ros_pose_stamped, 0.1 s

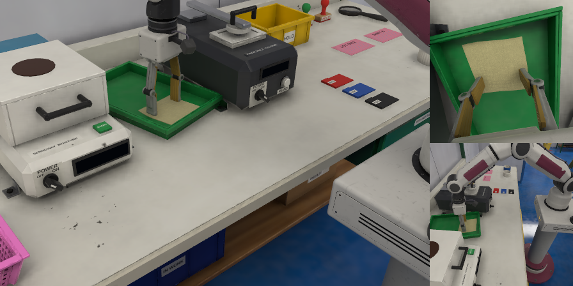R 631 200 26, 1 0 -100, -25 97 0, 74. Camera -209 794 584, 62 -56 -55, -65 -75 3
pose: {position: {x: 0.6312, y: 0.1999, z: 0.0261}, orientation: {x: -0.125, y: 0.992, z: 0.000, w: 0.006}}
gripper: {position: 0.0742}

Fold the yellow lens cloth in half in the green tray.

pose: {position: {x: 0.6309, y: 0.1995, z: 0.0236}, orientation: {x: -0.122, y: 0.992, z: 0.000, w: 0.006}}
gripper: {position: 0.0693}
